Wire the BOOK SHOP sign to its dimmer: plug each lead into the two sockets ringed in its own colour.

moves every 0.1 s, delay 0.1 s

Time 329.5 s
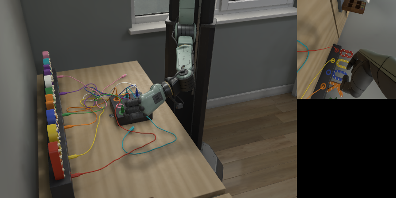C533 R484667481412540525469491405010t522536629i523577630m508552590r486548580e551624581

R500493503
R499486505
R498480510501501498500
R497477518503503496500
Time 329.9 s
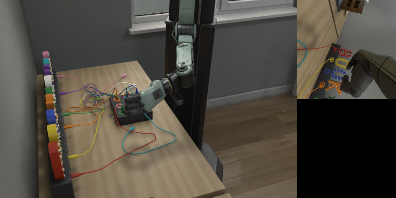C533 R483663483412540525469492405010t522536629i523577630m508552590r486548580e551624582

R494481530506506493500
R492489541508508490500
R492494540509509489500
R493498536510510488500
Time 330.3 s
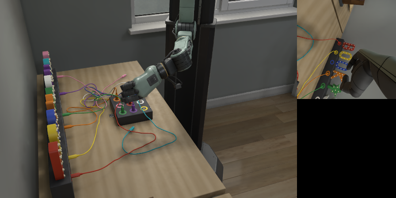C533 R482656496419547535462502408010t522536629i523577630m508552590r486548580e552624589

R494500532510510487500
R494500531510509486500
R493500532509508485500
R493500532507506484500
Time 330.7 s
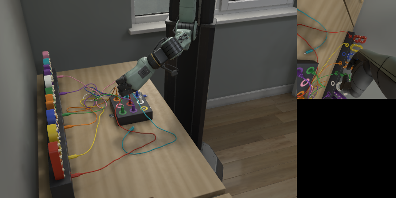C533 R480656513437556553452526416010t522536629i523577630m508552590r486548580e554624590

R493500532505505483500
R493500533504504483500
R493500533502502482500
R494500534500501482500
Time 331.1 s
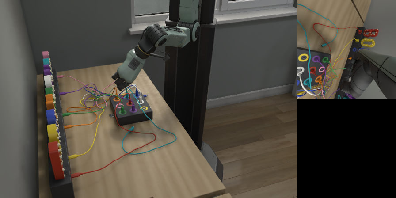C533 R478657528457567561457544421010t522536629i523577630m508552590r486548580e555624589

R494500533499500484500
R494500531497499486500
R494501531496499487500
R494502530495499488500
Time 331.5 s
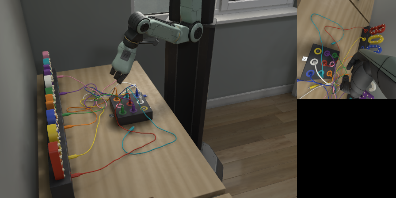C533 R476658543473578557470549419010t522536629i523577630m508552590r486548580e558624588

R494502530495499489500
R494502530495499489500
R494503530495500488500
R494504531495500488500
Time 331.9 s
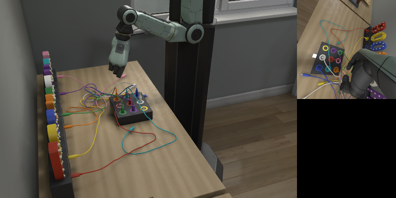C533 R474659556487586549480546414010t522536629i523577630m508552590r486548580e558624585

R494506533494500490500
R494508535492501492500
R494511536492501493500
R494515536492501494500
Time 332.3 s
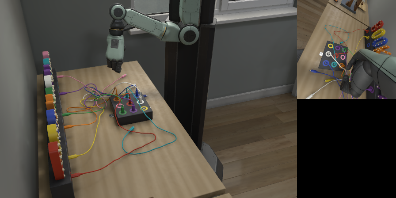C533 R472662570500592538486538409010t522536629i523577630m508552590r486548580e554624582

R493519536491502494500
R494527531491501493500
R495535525490499491500
R497538517490498489500
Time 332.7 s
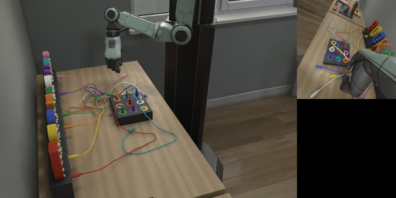C533 R471673584510597524488525404010t522536629i523577630m508552590r486548580e547624582

R498536509491497489500
R499534504492496490500
R499530502492496491500
R499527502492496492500
